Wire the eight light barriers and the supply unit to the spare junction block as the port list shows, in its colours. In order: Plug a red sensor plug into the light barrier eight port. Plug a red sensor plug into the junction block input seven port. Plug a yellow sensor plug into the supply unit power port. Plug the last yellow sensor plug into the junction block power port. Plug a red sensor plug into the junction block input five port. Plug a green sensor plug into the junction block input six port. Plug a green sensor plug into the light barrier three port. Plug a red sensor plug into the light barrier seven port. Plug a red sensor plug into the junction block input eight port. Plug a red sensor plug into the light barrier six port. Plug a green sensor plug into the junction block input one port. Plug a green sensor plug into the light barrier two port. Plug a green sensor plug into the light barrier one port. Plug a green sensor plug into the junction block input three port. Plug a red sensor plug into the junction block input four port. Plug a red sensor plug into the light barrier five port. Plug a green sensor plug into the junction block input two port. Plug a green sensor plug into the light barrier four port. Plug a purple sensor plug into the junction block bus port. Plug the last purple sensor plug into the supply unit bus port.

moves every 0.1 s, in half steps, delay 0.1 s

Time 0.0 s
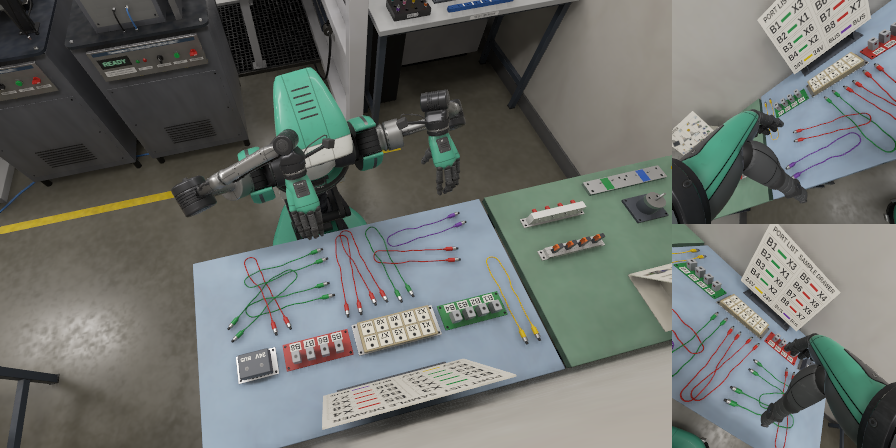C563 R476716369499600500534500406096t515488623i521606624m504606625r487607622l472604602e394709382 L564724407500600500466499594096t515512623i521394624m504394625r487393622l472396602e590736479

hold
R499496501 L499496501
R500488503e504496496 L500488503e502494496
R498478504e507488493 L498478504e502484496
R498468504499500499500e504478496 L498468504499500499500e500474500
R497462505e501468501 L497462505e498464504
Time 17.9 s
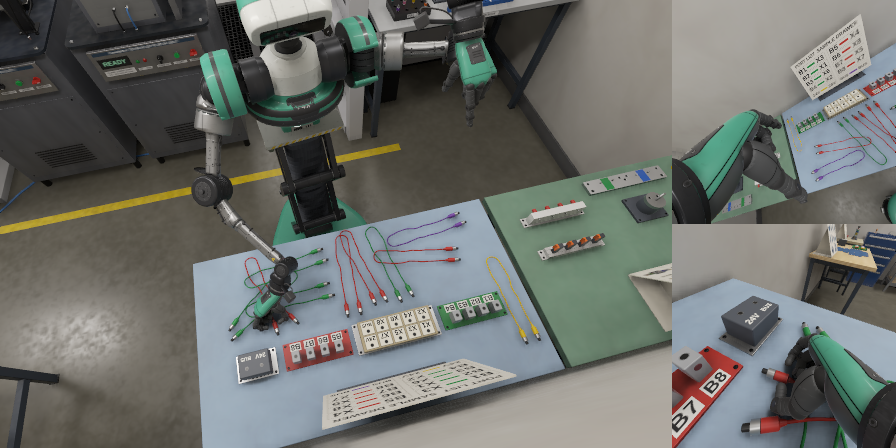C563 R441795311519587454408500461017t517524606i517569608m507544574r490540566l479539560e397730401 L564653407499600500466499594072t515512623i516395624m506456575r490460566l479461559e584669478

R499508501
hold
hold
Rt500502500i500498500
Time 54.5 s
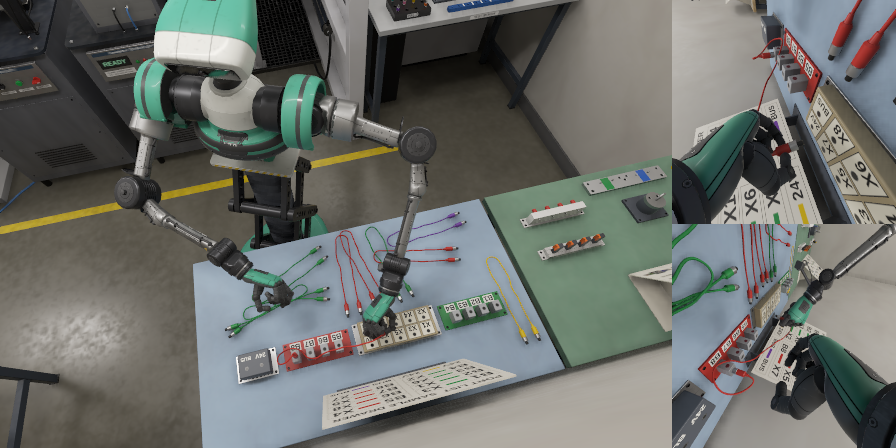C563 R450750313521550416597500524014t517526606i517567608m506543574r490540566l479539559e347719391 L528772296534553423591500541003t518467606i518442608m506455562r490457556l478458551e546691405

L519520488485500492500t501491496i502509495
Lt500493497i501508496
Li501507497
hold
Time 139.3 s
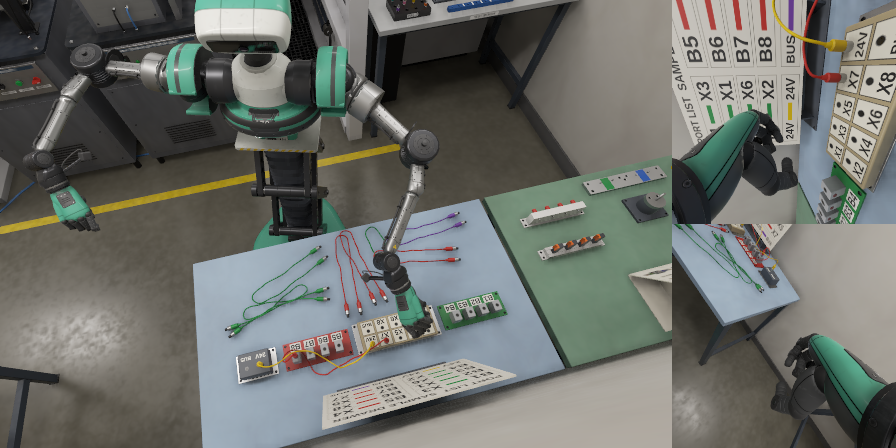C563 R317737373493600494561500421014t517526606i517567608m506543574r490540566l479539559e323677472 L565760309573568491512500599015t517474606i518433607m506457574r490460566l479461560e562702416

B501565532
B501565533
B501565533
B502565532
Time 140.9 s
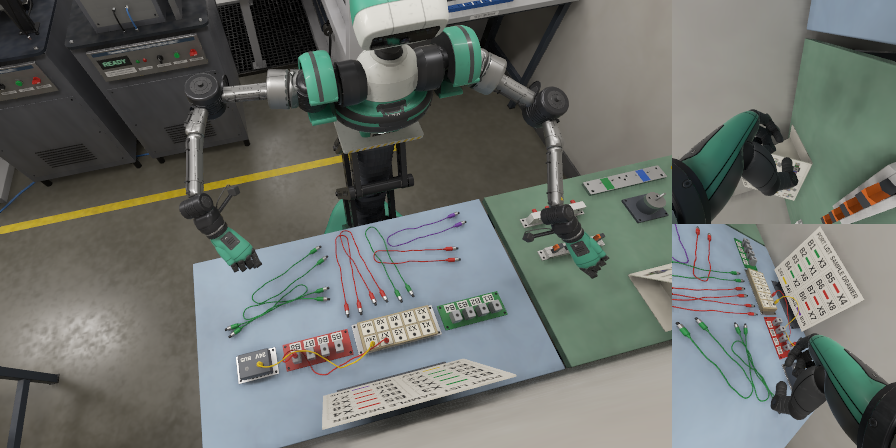C563 R431737344495600493581500442014t517526606i517567608m506543574r490540566l479539559e405677441 L686760354572568512483500599015t517474606i518433607m506457574r490460566l479461560e650702453

hold
hold
hold
hold
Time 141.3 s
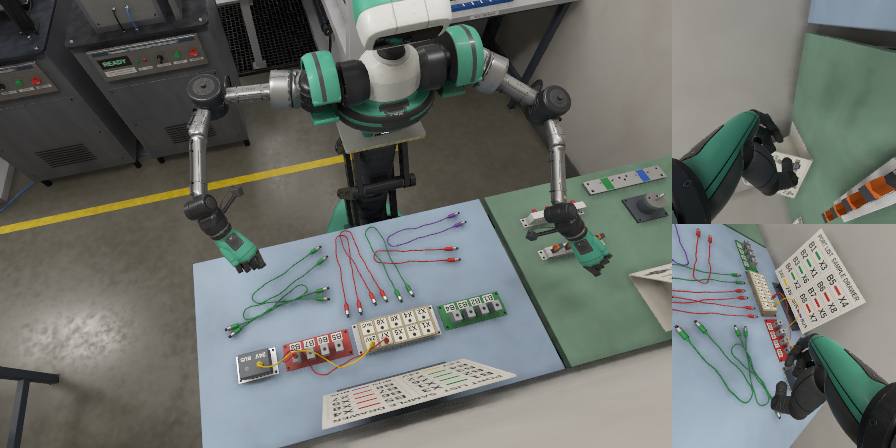C563 R431737344495600493581499442014t517526606i517567608m506543574r490540566l479539559e405677441 L686760354572568512483500599015t517474606i518433607m506457574r490460566l479461560e651702453

hold
hold
hold
hold
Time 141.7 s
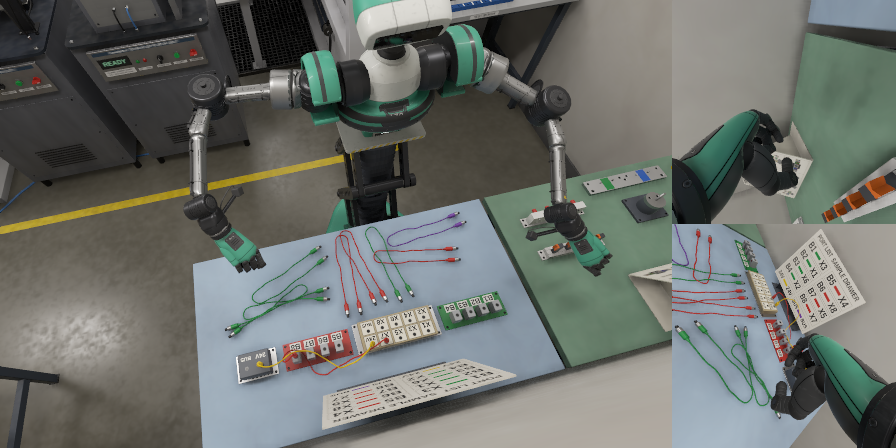C563 R432737344495600493581500442014t517526606i517567608m506543574r490540566l479539559e405677441 L687760354572568512483500599015t517474606i518433607m506457574r490460566l479461560e651702453

R513500502501502499500
R532500503503504497500t500497500i500503500
R562502506504508496500t499492501i499509500
R587502508507514496500t498488504i498513504
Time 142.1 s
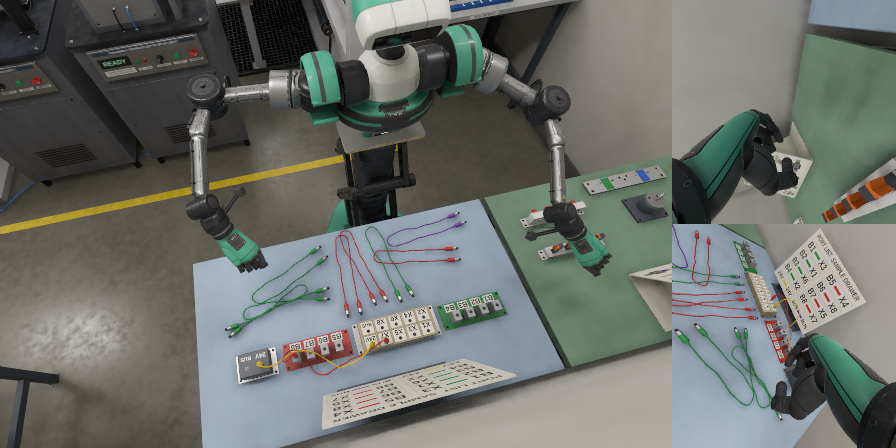C563 R436737344496600494580499440016t517525606i517569608m506543574r490540566l479539559e405676441 L687760354572568512483500599015t517474606i518433607m506457574r490460566l479461560e650702453

R608504510510518493500t497485510i498512509
R623506511510518491500t498490509
R627508513509518489500i500505506
R627510513509520489500t499498502
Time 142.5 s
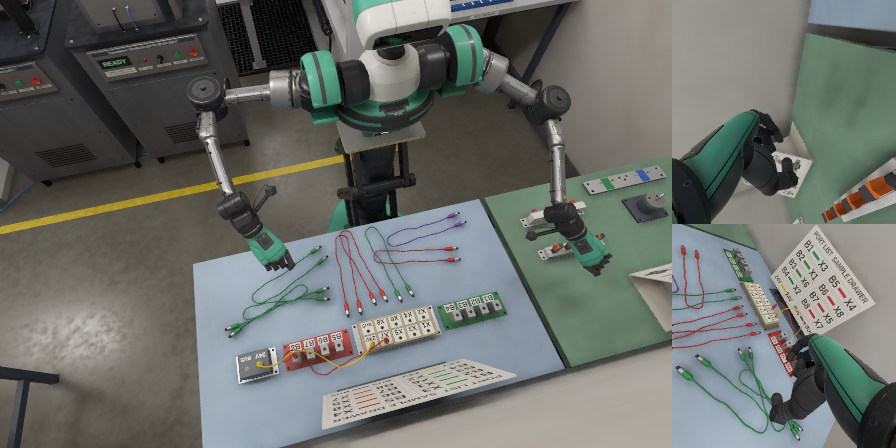C563 R459739347501600501572500431039t514509616i515583616m506543574r490540566l479539559e406677436 L687760354572568512483500599015t517474606i518433607m506457574r490460566l479461560e650702453

R627512513509520489500t500499501
R627514513511520488500t501500500
R627514513509520486500
R627516513508520488500
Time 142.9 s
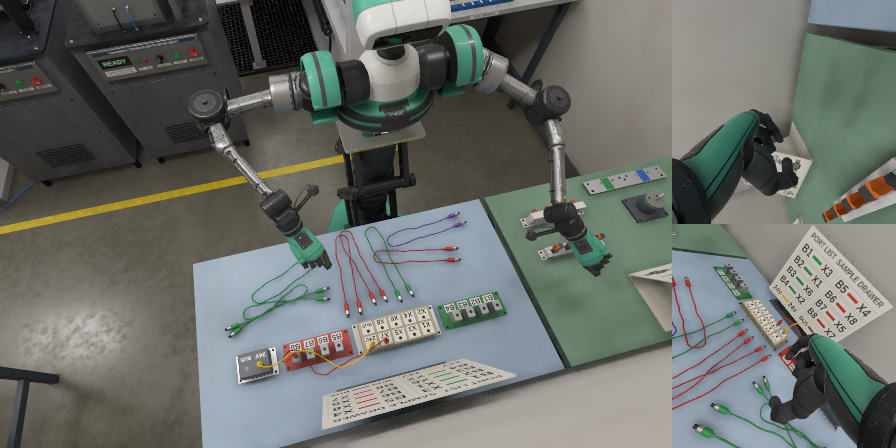C563 R485741350509599508562500421041t515508617i515585618m506543574r490540566l479539559e409682424 L687760354572568512483500599015t517474606i518433607m506457574r490460566l479461560e650702453

R627518513508520488500
R627520513508520488500e545534422
R625524514506520486500e554534422
R624524513505520488500e561538424
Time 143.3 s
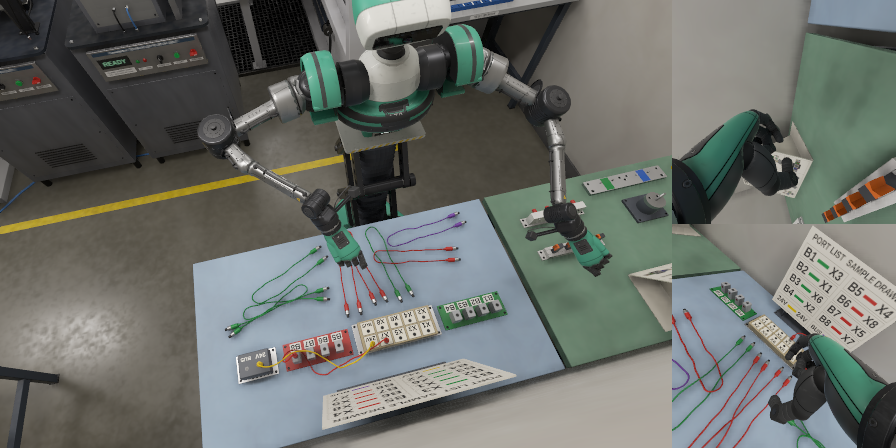C563 R512745353518598511550501414041t515509617i515585618m506543574r490540566l479539559e418689408 L687760354572568512483500599015t518474606i518433607m506457574r490460566l479461560e650701453

R622530514506520486500
R624530513506520486500
R623534511504522486500
R621540512504522486500
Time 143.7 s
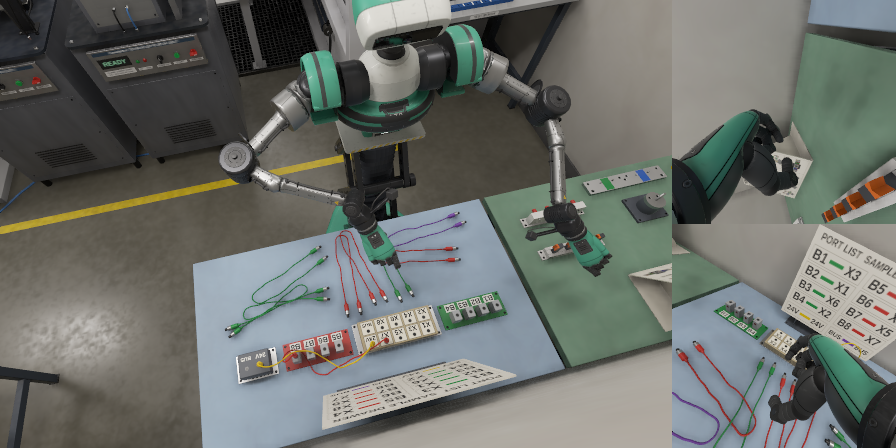C563 R538751355529595512538500407041t515509617i515585618m506543574r490540566l479539559e435700394 L687760354572568512483500599015t517474606i518433607m506457574r490460566l479461560e650702453

R618546512504520486500e597560461
R613552512504520486500e599558473
R606562510504520486500e597562488
R599572511504520486500e595566504
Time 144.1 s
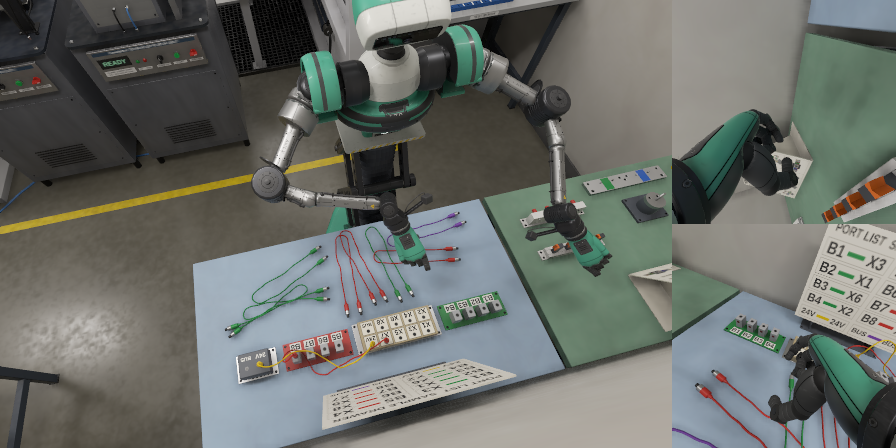C563 R563761358540591510524500403041t515509617i515585618m506543574r490540566l479539559e455712389 L687760354572568512483500599015t517474606i518433607m506457574r490460566l479461560e651702453

R580578509502520487500e581562516
R562576506501518489500e564554521
R538560504500512492500
R520542501500508494500
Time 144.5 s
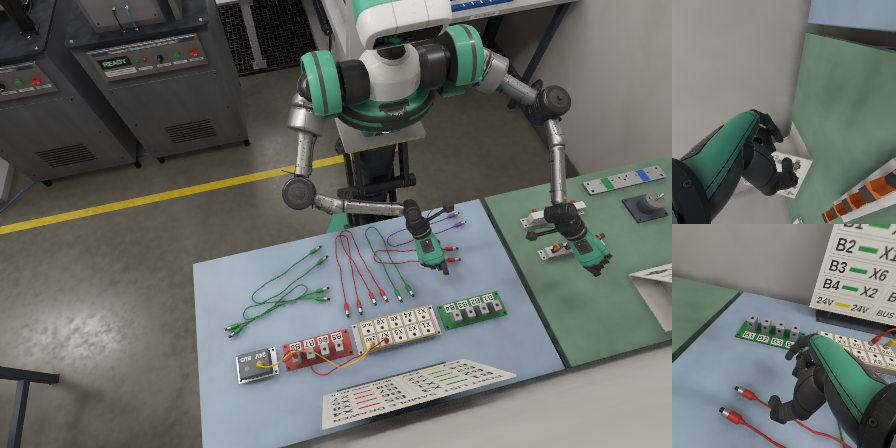C563 R580775360548587506512500401041t515509617i515585618m506543574r490540566l479539559e469723392 L687760354572568512483500599015t517474606i518433607m506457574r490460566l479461560e650702453

R506522500
R500508500
hold
hold
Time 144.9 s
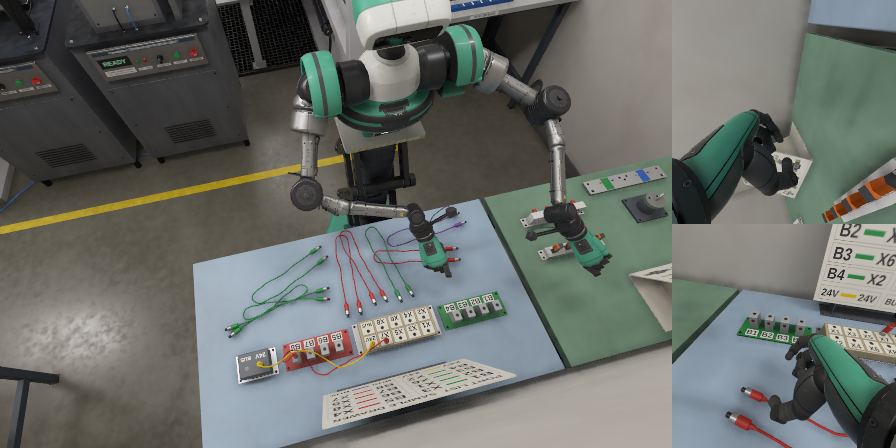C563 R581779360550586505510500400041t515509617i515585618m506543574r490540566l479539559e470725393 L687760354572568512483500599015t517474606i518433607m506457574r490460566l479461560e650702453

hold
hold
hold
R500502500
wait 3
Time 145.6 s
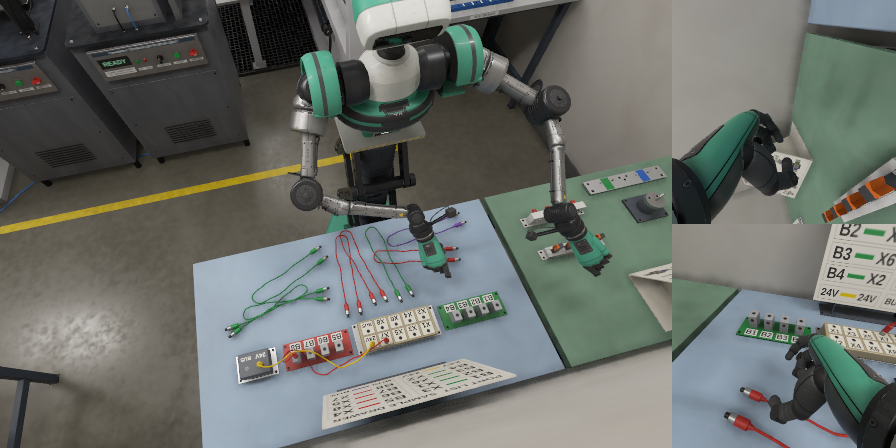C563 R581780360550586505510500400041t515509617i515585618m506543574r490540566l479539559e471725393 L687760354572568512483500599015t517474606i518433607m506457574r490460566l479461560e650702453

R508508503500502500500
R518520505500504500500
R531534510500506500500
R538544512500506500500
R532546512500506500500
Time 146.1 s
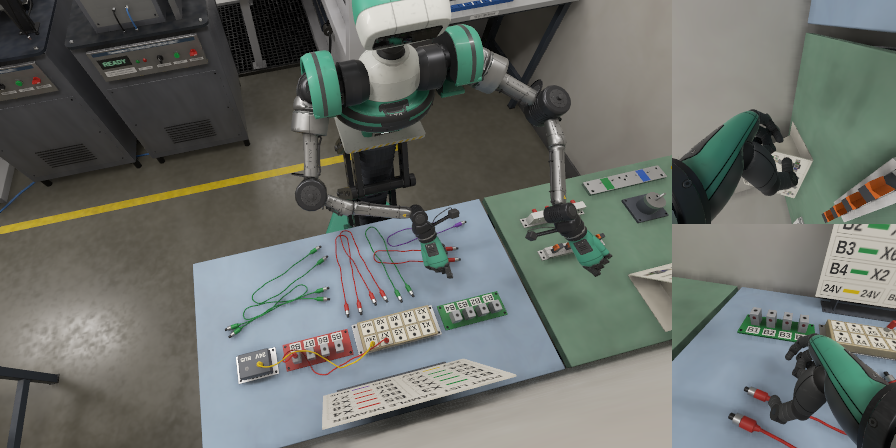C563 R586785361550587504507500400041t515509617i515585618m506543574r490540566l479539559e477729396 L687760354572568512483500599015t518474606i518433607m506457574r490460566l479461560e650702453

R518540505e529512512
R505532509
R501522516
R497512527
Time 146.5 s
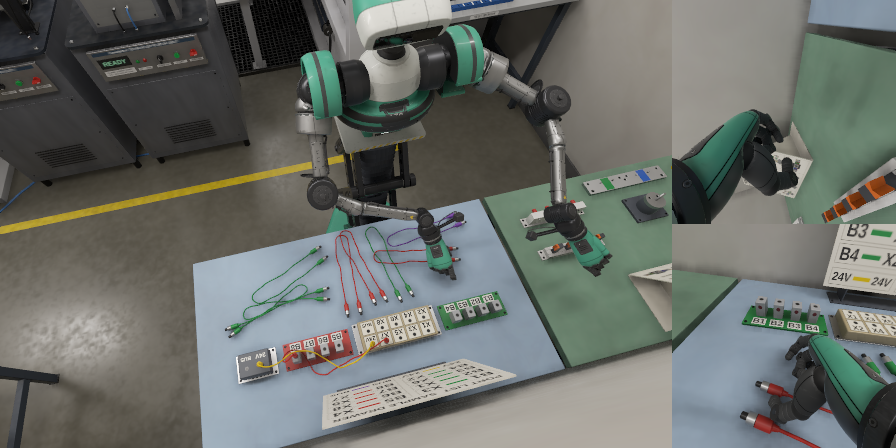C563 R589792363550586502505500400040t515509617i516586618m506543574r490540566l479539559e481731398 L687760354572568512483500599015t517474606i518433607m506457574r490460566l479461560e650702453

R497510535
R498508540t499497501i499498500
R498504537
R496492522t498496500
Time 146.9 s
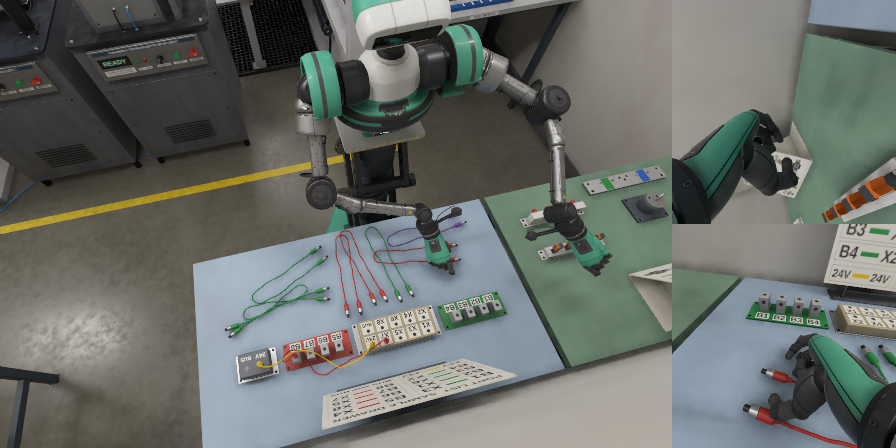C563 R589792369551586502505500400040t517510617i516587618m506543574r490540566l479539559e480733400 L687760354572568512483500599015t517474606i518433607m506457574r490460566l479461560e650702453

R493478507t498500497i499496496e491492490
R488470495t500508489i501492489
R481472490t502513490i502489490
R477478489t502511493i502490494
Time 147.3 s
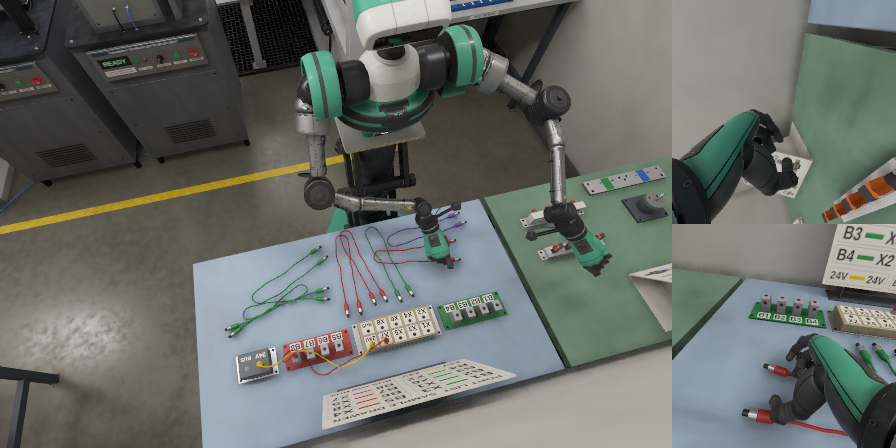C563 R587788370550586502505500400032t515514611i516579610m506543574r490540566l479539559e477731398 L687760354572568512483500599015t517474606i518433607m506457574r490460566l479461560e651702453

R476480492t500504499i500500499
R476480492t500508498i501492498m500500499r500500499l500500499
R478482490t500499499i500498500m500500501r501500500l500500501
R482486492t500501500i500496501r500500501
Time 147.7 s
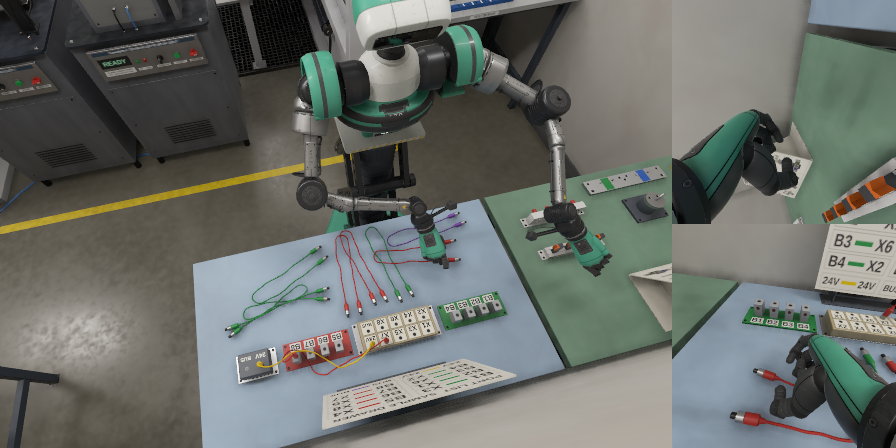C563 R582784368550586502505500400018t516524606i517570607m506544573r490540566l479539559e472730397 L687760354572568512483500599015t518474606i518433607m506457574r490460566l479461560e651702453

R488490495t501500500i500500501r500500501
R493492498
Rt500506498i501493497m500500498r500500498l500500499
Rt500501500i499500500m501500500r500500499l501500500
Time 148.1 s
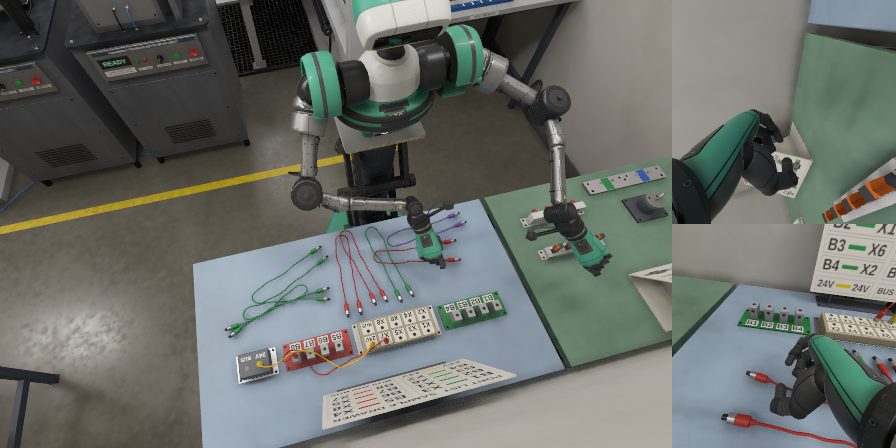C563 R580782367550586502505500400017t517524606i517569608m506543575r490540566l479539560e470729396 L687760354572568512483500599015t517474606i518433607m506457574r490460566l479461560e651702453

Rt500499501i500502501
R503502500m500500501r500500501
R511510501i500501500
R523520501
